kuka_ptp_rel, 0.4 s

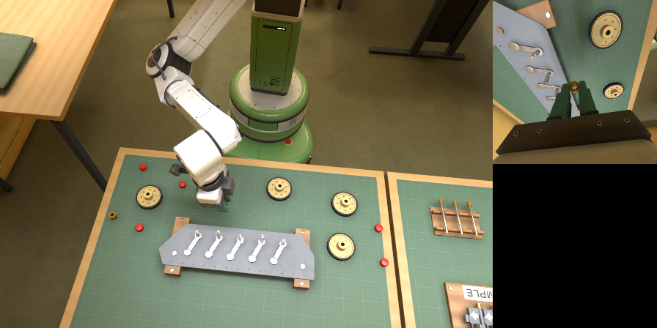R joints -122 -49 96 112 61 -100 -44, 805 -11 124, -1 20 -98, -100 -3 0, 19. Torso joints 572. Base. Camera 1162 107 949, -50 -9 -86, -20 98 1

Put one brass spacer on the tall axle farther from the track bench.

PTP_REL {A1 -4.23, A2 -5.36, A3 -4.49, A4 -1.26, A5 -2.54, A6 -1.16, A7 -8.18}
GRIP(0.0)
